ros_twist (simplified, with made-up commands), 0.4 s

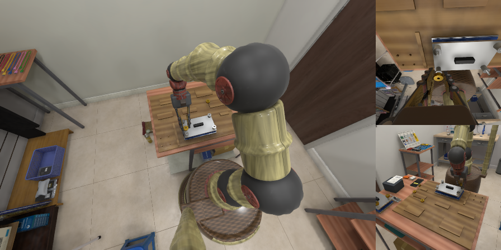R 377 120 114, -50 -3 -87, 5 -100 0, 25. Camera 39 179 756, 46 -10 -88, -21 -98 0

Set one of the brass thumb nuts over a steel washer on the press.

twist: {linear: {x: -0.040, y: -0.005, z: -0.005}, angular: {x: 0.03, y: -0.05, z: -0.02}}
gripper: {position: 0.019}
